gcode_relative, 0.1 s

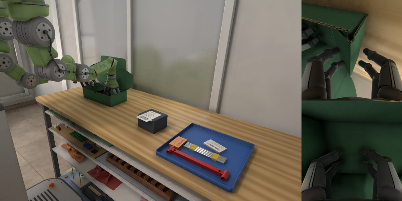R 585 -51 18, 1 1 -100, -10 99 1, 41, tips 18 -28 147, 18 29 147, -18 28 146, -18 -28 147. L 571 161 62, 49 -35 -80, -4 91 -42, 58, tips 18 36 147, 18 -38 147, -18 -27 147, -18 26 147. Base. Camera -262 -1056 508, 74 57 -36, 62 -78 3

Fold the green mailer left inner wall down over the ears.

T1 G91 G1 X0.0 Y0.0 Z0.0 A0.0 B0.0 C0.0 S40.6
T2 G91 G1 X0.7 Y0.4 Z-2.2 A2.1 B0.9 C-0.2 S57.4
T2 M100 (middle) 0.0 -2.5 0.0
T2 M100 (ring) 0.0 -1.4 0.0
